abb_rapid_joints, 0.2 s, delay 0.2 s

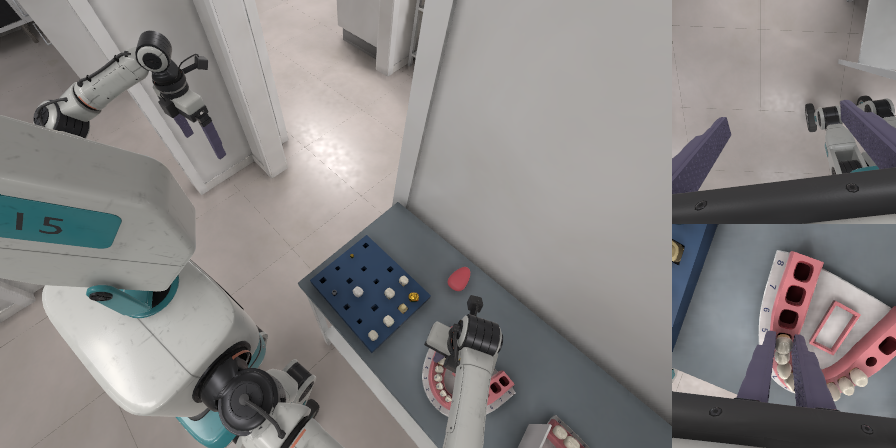R joints 89 90 -90 108 -90 89 10, 362 -476 923, -1 1 -100, 14 -99 -1, 20. L joints 125 61 -94 101 112 -113 43, 400 330 1145, 0 0 -100, 0 -100 0, 128. Torso joints 364. Base. Camera 131 -388 1786, 37 35 -86, 62 -78 -5
T_ROB_R: MoveAbsJ [89.2,89.6,-90.5,107.5,-90.0,88.9,9.7], vmax, fine, tool0;
T_ROB_R: g_MoveTo 19.6;
T_ROB_L: MoveAbsJ [124.5,61.4,-93.9,100.6,112.1,-112.5,43.1], vmax, fine, tool0;
T_ROB_L: g_MoveTo 128.0;
Set_torso [364.2];
Set_base [0.0,0.0,0.0];

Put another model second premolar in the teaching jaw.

T_ROB_R: MoveAbsJ [87.6,89.6,-91.5,107.5,-90.8,86.3,9.6], vmax, fine, tool0;
T_ROB_R: g_MoveTo 14.7;
T_ROB_L: MoveAbsJ [124.5,61.3,-93.9,100.5,112.1,-112.5,43.1], vmax, fine, tool0;
Set_base [-0.2,0.0,0.0];
